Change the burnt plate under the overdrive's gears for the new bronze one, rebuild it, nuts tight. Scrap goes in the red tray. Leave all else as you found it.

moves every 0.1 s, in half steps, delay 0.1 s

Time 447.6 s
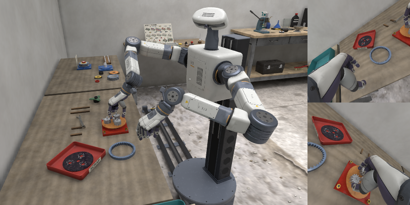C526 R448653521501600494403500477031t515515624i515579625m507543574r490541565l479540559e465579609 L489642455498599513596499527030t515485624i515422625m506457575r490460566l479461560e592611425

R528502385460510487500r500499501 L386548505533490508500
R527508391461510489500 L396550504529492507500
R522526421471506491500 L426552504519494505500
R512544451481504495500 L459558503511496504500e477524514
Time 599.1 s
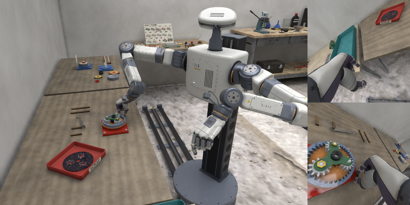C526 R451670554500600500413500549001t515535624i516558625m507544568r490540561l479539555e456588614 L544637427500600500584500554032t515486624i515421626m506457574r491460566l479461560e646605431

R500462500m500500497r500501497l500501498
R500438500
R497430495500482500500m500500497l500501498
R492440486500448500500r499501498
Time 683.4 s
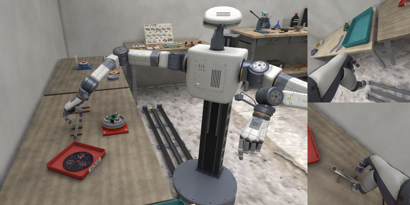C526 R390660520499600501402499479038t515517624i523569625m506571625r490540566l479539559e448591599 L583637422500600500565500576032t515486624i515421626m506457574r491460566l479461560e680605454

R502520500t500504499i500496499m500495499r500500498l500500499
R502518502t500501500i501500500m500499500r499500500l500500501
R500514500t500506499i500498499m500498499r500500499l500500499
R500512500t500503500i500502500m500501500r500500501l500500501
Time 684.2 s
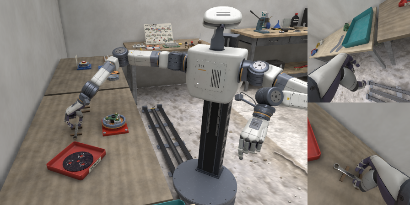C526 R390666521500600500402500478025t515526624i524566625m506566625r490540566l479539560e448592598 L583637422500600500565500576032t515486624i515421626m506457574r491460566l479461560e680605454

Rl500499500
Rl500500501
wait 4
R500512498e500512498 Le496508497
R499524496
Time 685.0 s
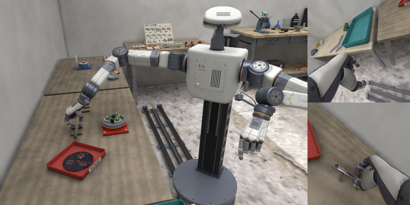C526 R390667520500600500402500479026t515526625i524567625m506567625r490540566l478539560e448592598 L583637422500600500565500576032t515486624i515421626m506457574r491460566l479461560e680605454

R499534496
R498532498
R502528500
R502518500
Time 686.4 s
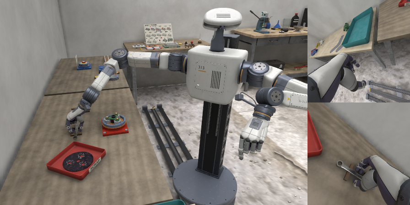C526 R390674520500600500402500479022t515529624i524567625m506565624r490540564l479539558e447595595 L583637422500600500565500576032t515486624i515421626m506457574r491460566l479461560e680606454

Rm500498500r500500497l501500497
Rt500502500i500498500m500498500r500500497l500500498
Rt500502500i500498500m500498500r500500497l500500498
Rt499496501i500500501m500501501r499500500l500500499
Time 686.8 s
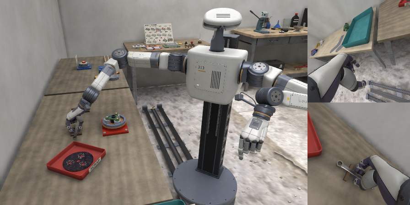C526 R390674520500600500402500479015t516533623i524564625m506563624r490540561l479539555e447594595 L583637422500600500565500576032t515486624i515421626m506457574r491460566l479461560e680606454

Rt499501501i500496500m500497501r500500506l500500505
Ri500495500r500500506
Ri500494500m500496501
Rt500504500i500495500m500495500
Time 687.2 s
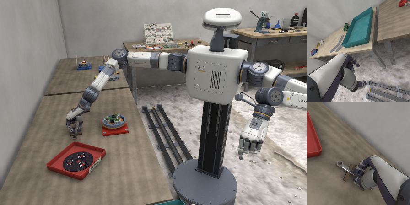C526 R390674520500600500402500479012t515533624i524560626m506560625r490540565l479539559e447594595 L583637422500600500565500576032t515486624i515421626m506457574r491460566l479461560e680606454

R498500500500502500500t500499500i500500499m500495500
R496500499500504500500t500503499i500498499m500499499 L498500500
Rt501508498i499496499m500498498r500500498l500500498
Rt501510497r500500497
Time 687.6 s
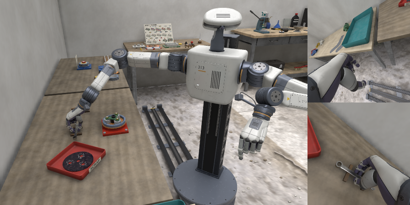C526 R389673520500600500402500480011t515532625i524558625m506558626r490540566l479539560e447594595 L583637422500600500565500576032t515486624i515421626m506457574r491460566l479461560e680606454

Rt501508498m500497499l501500497
Ri499495499r500500497
Ri499495498r500500497l501501498
Rr500500497l500500498
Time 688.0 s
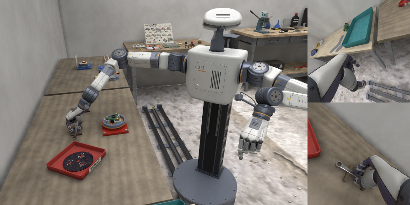C526 R389673520500600500402500480010t515533624i524558626m506558626r490540562l479539556e447594595 L583637422500600500565500576032t515486624i515421626m506457574r491460566l479461560e680606454

hold
Rr500501498l500500498
hold
hold
Rr499501499l500501499
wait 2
Rt501509497m500496498r500501499
R500498500t501515495i499492497m499493497
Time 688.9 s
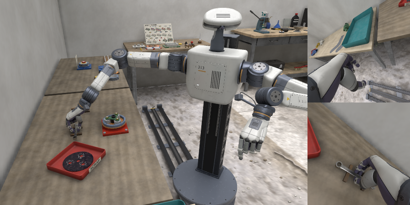C526 R389673520500600500402500480010t515533624i524557625m506558626r490541558l478541553e447594595 L583637422500600500565500576032t515486624i515421626m506457574r491460566l479461560e680606454

R500488500t502519494i498490497m499492496r500501499l500501499
R500472500r500501499
R500442500t502518494r500501498l500501499
R504420501i498490496m500492496l500500499
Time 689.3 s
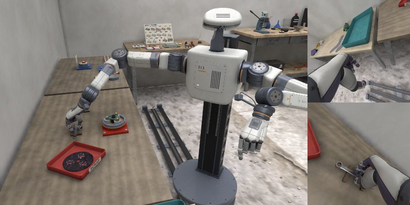C526 R389671520500600500402500480008t515534624i524557626m506558625r490542557l478542552e447594596 L583637422500600500565500576032t515486624i515421626m506457574r491460566l479461560e680606454

R534420494500494500500
R567442487500488500500
R600468483500482500500
R615488479500480500500
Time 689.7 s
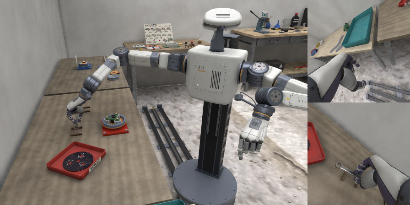C526 R396657518500600500403500477008t515534624i523557625m506558625r490543556l478542551e449592601 L583637422500600500565500576032t515486624i515421626m506457574r491460566l479461560e680606454

R624498477500478500500
R626500477500478498500
R626500477500478498500
R623500479500478498500e501496496
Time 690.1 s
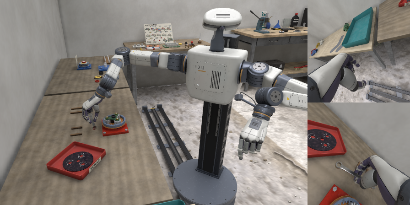C526 R419656514499600500407499463008t515534624i523557625m506558625r490543556l478542551e450593606 L583637422500600500565500576032t515486624i515421626m506457574r491460566l479461560e680606454

R613502481500478498500e498490487
R596502482500482498500e495490483
R567510487500488500500
R536516494500494500500
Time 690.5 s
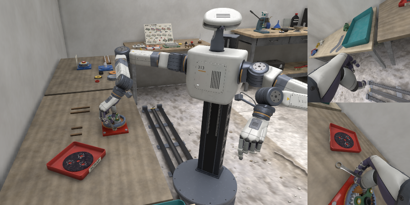C526 R441656510500600500413500450008t515534624i523557625m506558625r490543556l478542551e450592604 L583637422500600500565500576032t515486624i515421626m506457574r491460566l479461560e680606454

R513514498
R504506499500498498500
hold
hold
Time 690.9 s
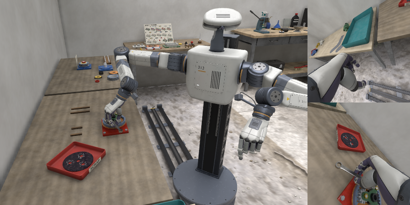C526 R446658509500600500415500448008t515534624i523557625m506558625r490543556l478542551e449592602 L583637422500600500565500576032t515486624i515421626m506457574r491460566l479461560e680606454

hold
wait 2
R497498506497504504500
R496500510495508507500
R498504512497508506500
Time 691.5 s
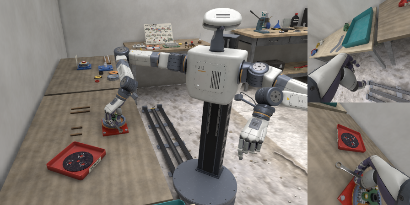C526 R446658509500600499414499448008t515534624i523557625m506558625r490543556l478542551e449592603 L583637422500600500565500576032t515486624i515421626m506457574r491460566l479461560e680606454

R498506510
R497504506
R495502503
R492500501500504502500
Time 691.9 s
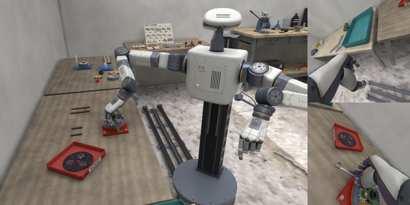C526 R445659511497600498413497451008t515534624i523557625m506558625r490543556l478542551e450593604 L583637422500600500565500576032t515486624i515421626m506457574r491460566l479461560e680606454

R489500496500508502500
R483500491500518500500
R478500488500524500500t503518493i499489496m499493497
R477500490500528500500
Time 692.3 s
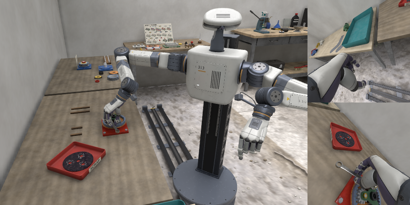C526 R443659511496600498410496457008t515534624i523557626m506558625r490543556l478542551e449593602 L583637422500600500565500576032t515486624i515421626m506457574r491460566l479461560e680606454

R479500492500526500500
R483498493500524500500
R485498495500520500500
R487500496500518500500
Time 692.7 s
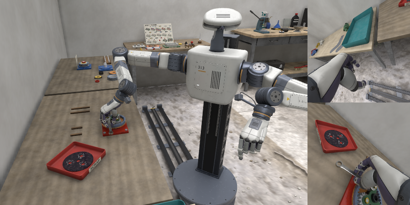C526 R439659509496600499404496474008t516534624i525557626m506557625r490543556l478542551e447592596 L583637422500600500565500576032t515486624i515421626m506457574r491460566l479461560e680606454

R486500498500516500500
R490500498500512500500
R494500501500508500500
R497500504500506500500
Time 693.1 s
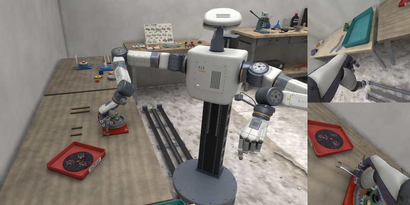C526 R436659508496600499401496485008t516534624i525557626m506557625r490543556l478542551e447591593 L583637422500600500565500576032t515486624i515421626m506457574r491460566l479461560e680606454

Rt501518494m500494498
R499500506
R501500506
hold
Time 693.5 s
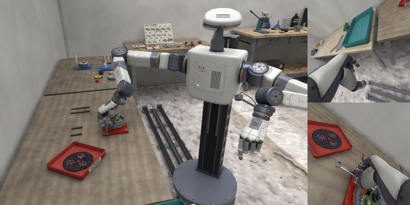C526 R436659509496600499401496487008t516534624i525557626m506558626r490543556l478542551e447591592 L583637422500600500565500576032t515486624i515421626m506457574r491460566l479461560e680606454

hold
hold
R497500504502498500500
R496502510504498501500
R496502510
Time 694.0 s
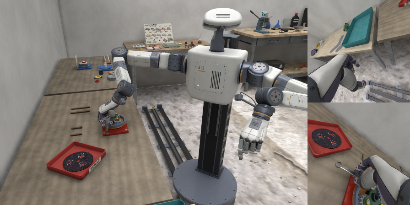C526 R436659510496600499401496487008t515534624i525557626m506558626r490543556l478542551e447591593 L583637422500600500565500576032t515486624i515421626m506457574r491460566l479461560e680606454

R499500508
hold
R498498502500502500500
R486500500500516500500
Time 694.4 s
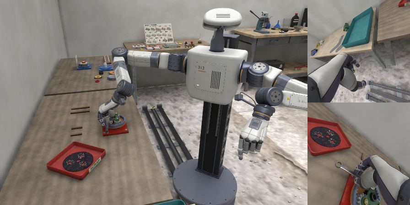C526 R436659511496600501401496486008t515534624i525557625m506558626r490543556l478542551e447592594 L583637422500600500565500576032t515486624i515421626m506457574r491460566l479461560e680606454

R474500498500536500500
R462500500500554500500
R455500504500564500500
R450500510500572500500e495494444 L500500500
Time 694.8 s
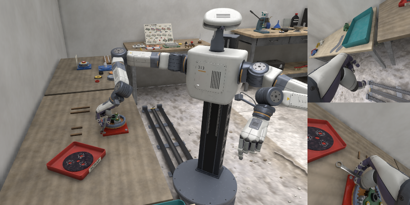C526 R431659511496600501400496507008t515534624i525556625m506557626r490543556l478542551e446591589 L583637422500600500565500576032t515486624i515421626m506457574r491460566l479461560e680606454

R448500518500576498500e497494447
R449500526500578498500e499494459
R452502532498576498500
R459500538498572500500
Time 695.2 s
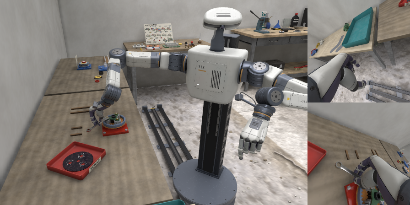C526 R422659514499600502417498555008t515533625i525556625m506557625r490543556l478542551e445590579 L583637422500600500565500576032t515486624i515421626m506457574r491460566l479461560e680606454

R465500541498568498500
R471500542498560498500m500497498
R477502537498548498500
R485502526500528500500
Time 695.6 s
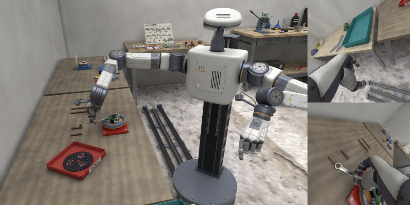C526 R416659520501600500450500587009t514531625i524554625m506556625r490543556l478542551e445591576 L583637422500600500565500576032t515486624i515421626m506457574r491460566l479461560e680606454

Rt504522493i498494497m500498500
hold
hold
R492504525496512499500m500498499
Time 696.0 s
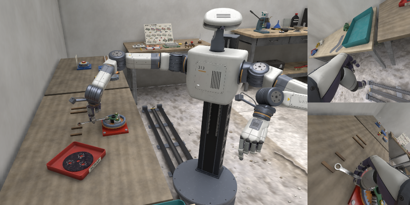C526 R414659522501600500461501592009t514530625i524553624m506555625r490543556l478542551e445592576 L583637422500600500565500576032t515486624i515421626m506457574r491460566l479461560e680606454

R487504538490524496500
R486504548490536496500
R490504547492538499500m500499499
R494504535498528500500
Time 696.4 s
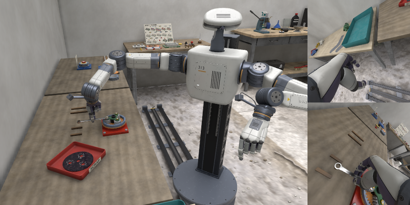C526 R413659527502600494478507597009t515529625i523553624m506555625r490543556l478542551e445593580 L583637422500600500565500576032t515486624i515421626m506457574r491460566l479461560e680606454

Ri499495498m500501500
R497502516m499495497
hold
Ri499497499m500496498
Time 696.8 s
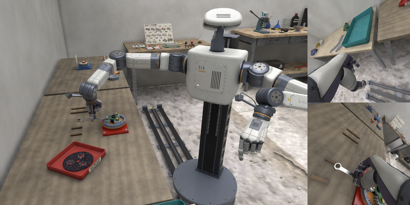C526 R413660529502600492486508599009t515529625i523552624m506553623r490543556l478542551e445593581 L583637422500600500565500576032t515486624i515421626m506457574r491460566l479461560e680606454

Rm500498499
Rt502525492
R498502512504500501500
R499502506508498501500
R500502500512496502500
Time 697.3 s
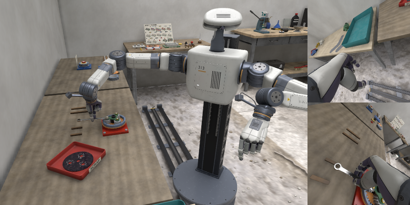C526 R413659529502600493486507599009t515528625i523552624m506553623r490543556l478542551e445593581 L583637422500600500565500576032t515486624i515421626m506457574r491460566l479461560e680606454

R501502494516496501500e501492468
R501502492514494500500
R502502490512492502500m500496498e503484472
R501502494506492501500t503523492i498494498m500494497
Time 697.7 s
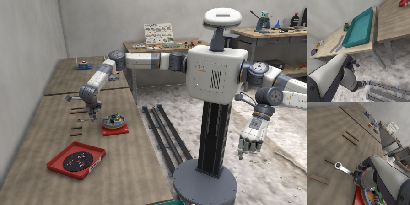C526 R413659527501600501484499599009t515532625i524555625m506556624r490543556l478542551e445592575 L583637422500600500565500576032t515486624i515421626m506457574r491460566l479461560e680606454

R501500496502494500500t502521492i498493497
hold
hold
hold
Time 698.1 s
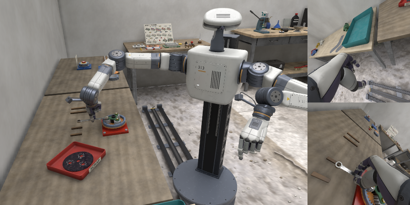C526 R413660526500600504481496598008t515534624i523557625m507557625r490543556l478542551e446591573 L583637422500600500565500576032t515486624i515421626m506457574r491460566l479461560e680606454

R498500500
R494498497500500502500
R490498496i499491497m499491496
R489498494
R489498494500500502500
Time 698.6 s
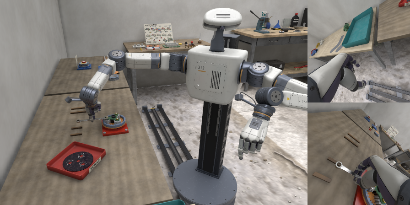C526 R412659526499600504481496598008t515534624i524556625m506557625r490543556l478542551e446591572 L583637422500600500565500576032t515486624i515421626m506457574r491460566l479461560e680606454

R489498494
R492498497500500502500
hold
hold
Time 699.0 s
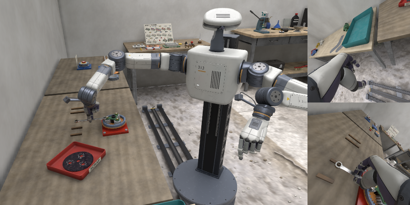C526 R410659525498600504481496598008t515534624i524557625m506557625r490543556l478542551e446591571 L583637422500600500565500576032t515486624i515421626m506457574r491460566l479461560e680606454

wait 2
R494494497
R491490494
R489484494
R491484494
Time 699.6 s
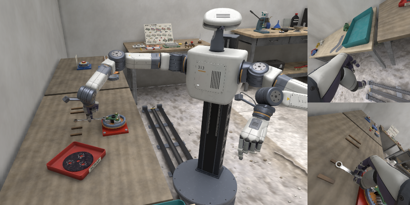C526 R409658525498600504481496598008t515534624i524557625m506557625r490543556l478542551e446590570 L583637422500600500565500576032t515486624i515421626m506457574r491460566l479461560e680606454

R494488497
hold
hold
hold
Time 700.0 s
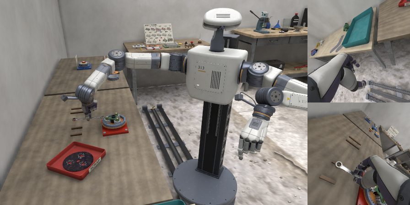C526 R408656524498600504481496598008t515534624i524557625m506557625r490543556l478542551e446590570 L583637422500600500565500576032t515486624i515421626m506457574r491460566l479461560e680606454

R505498509500502500500
R511496520500506500500
R523496543500512500500
R534498561500518500500t502519493m499490495
R540500574500522500500
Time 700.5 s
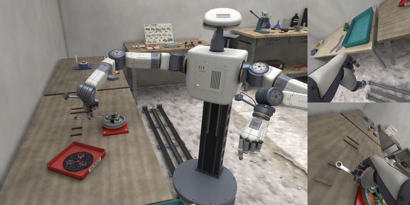C526 R410656528498600504485496599008t515534624i524557625m506557625r490543556l478542551e446590574 L583637422500600500565500576032t515486624i515421626m506457574r491460566l479461560e680606454

R539502570500522500500
R526508549500516500500
R514514523500508500500
R505514507
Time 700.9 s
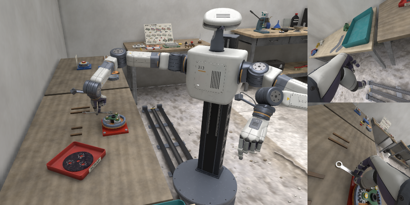C526 R417656541498600504498496600008t515534624i524557625m506557625r490543556l478542551e446591587 L583637422500600500565500576032t515486624i515421626m506457574r491460566l479461560e680606454

hold
hold
hold
hold
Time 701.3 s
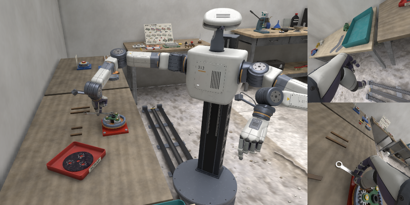C526 R418658542498600504499496600008t515534624i524557625m506557625r490543556l478542551e446592588 L583637422500600500565500576032t515486624i515421626m506457574r491460566l479461560e680606454

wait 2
R504500499
R509500497500500498500
R511504496
R509506497
R508506499
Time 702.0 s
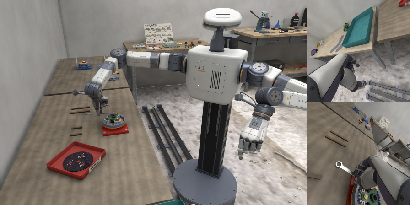C526 R419658541499600504499496600008t515534624i524557625m506557625r490543556l478542551e446592588 L583637422500600500565500576032t515486624i515421626m506457574r491460566l479461560e680606454

R506502501
R505500507500504500500
R504498513500510500500
R505498519500518500500
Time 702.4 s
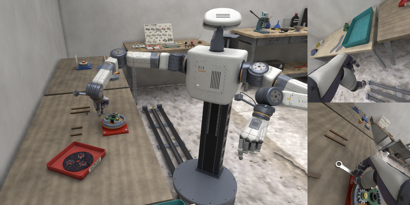C526 R420659541499600504500496600008t516534624i524557625m506557625r490543556l478542551e446592588 L583637422500600500565500576032t515486624i515421626m506457574r491460566l479461560e680606454

R506498523500526500500
R506500525500528500500
R506500523500526498500
R509500520500524498500t500519493
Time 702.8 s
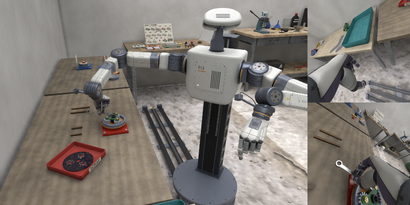C526 R421659546499600504515496599008t517533624i524557625m506557624r490543556l478542551e446593591 L583637422500600500565500576032t515486624i515421626m506457574r491460566l479461560e680606454

R509498516500522500500
R510498514500518500500
R508498512500516500500t498519493e503494509
R509498508500512498500
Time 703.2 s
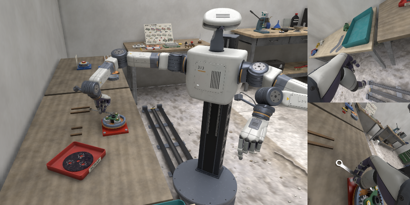C526 R421659549500600504529496595008t517533624i524557625m506556624r490543556l478542551e447593593 L583637422500600500565500576032t515486624i515421626m506457574r491460566l479461560e680606454

R510498504500510500500
hold
R511500498500504498500
R511498494
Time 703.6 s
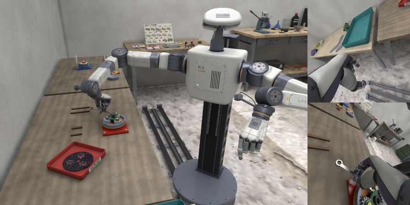C526 R422659551500600504536496593008t517533624i525557625m506556624r490543556l478542551e447593594 L583637422500600500565500576032t515486624i515421626m506457574r491460566l479461560e680606454

R511498494t497518493i497490496
hold
hold
hold
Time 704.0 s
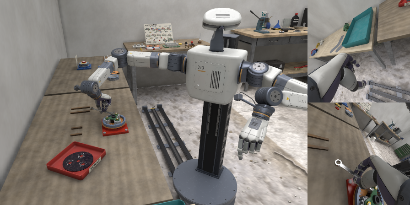C526 R423659550500600505537496593008t517533624i524557625m506556624r490543556l478542551e447593594 L583637422500600500565500576032t515486624i515421626m506457574r491460566l479461560e680606454

R503494496t496518494
R496488497e501488496
R494484499e500486498
R492482501e501482496
hold
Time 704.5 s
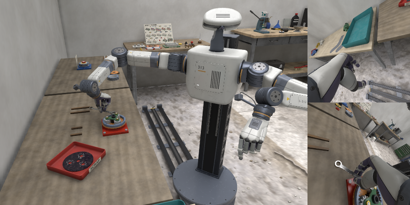C526 R422658550501600504537496593008t514533624i523556625m506556624r490543556l478542551e447591593 L583637422500600500565500576032t515486624i515421626m506457574r491460566l479461560e680606454

Ri499493497
hold
hold
hold
